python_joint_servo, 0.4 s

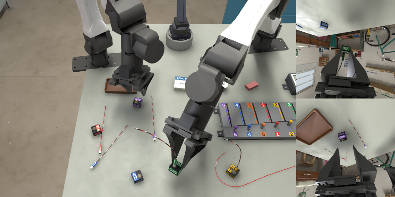R joints 31 -15 130 50 105 58, 270 -185 66, 35 -10 -93, 47 88 8, 42. L joints 43 43 63 22 92 -5, 524 -112 103, 61 -51 -61, 69 71 9, 24. Camera 786 -217 692, -61 8 -79, 13 99 -1
right.servo_j([0.536, -0.266, 2.268, 0.880, 1.835, 1.009])
right.gripper.move(0.042)
left.servo_j([0.742, 0.759, 1.092, 0.376, 1.606, -0.092])
left.gripper.move(0.024)

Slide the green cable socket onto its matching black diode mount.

right.servo_j([0.625, -0.236, 2.296, 0.878, 1.904, 0.998])
left.servo_j([0.690, 0.838, 1.029, 0.578, 1.855, 0.313])
left.gripper.move(0.014)
